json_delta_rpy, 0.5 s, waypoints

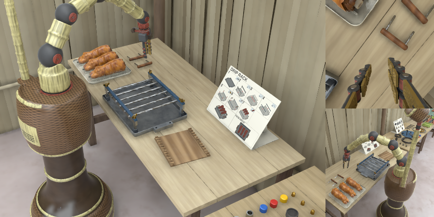R 763 -4 148, 15 5 -99, 93 34 16, 36. Base. Camera -1038 -1673 1462, 62 53 -58, 65 -76 0

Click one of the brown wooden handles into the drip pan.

{"arm": {"position": {"x": 36.5, "y": 43.9, "z": -28.4}, "rotation": {"roll": 1.6, "pitch": -3.8, "yaw": 32.4}}}
